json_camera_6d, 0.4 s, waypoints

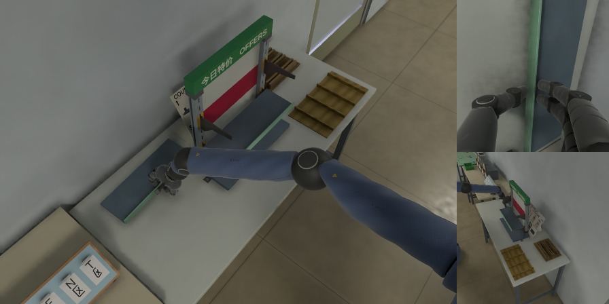R -277 131 1588, -39 26 88, -70 -71 -10, 16, tips 0 -20 176, 15 18 178, -15 18 178. Base. Camera 1399, -1 -58 -81
{"arm": {"position": [-0.277, 0.131, 1.588], "rotation": [-0.597, 0.658, -0.460, -0.702, -0.705, -0.099], "gripper": 0.016, "thumb": [0.000, -0.020, 0.176], "index": [0.015, 0.018, 0.178], "middle": [-0.015, 0.018, 0.178]}, "base": [0.000, 0.000, 0.000]}

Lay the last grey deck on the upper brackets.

{"arm": {"position": [-0.277, 0.136, 1.594], "rotation": [-0.597, 0.660, -0.457, -0.702, -0.705, -0.102], "gripper": 0.002, "thumb": [0.000, -0.012, 0.177], "index": [0.015, 0.011, 0.178], "middle": [-0.015, 0.010, 0.178]}, "base": [0.000, 0.000, 0.000]}
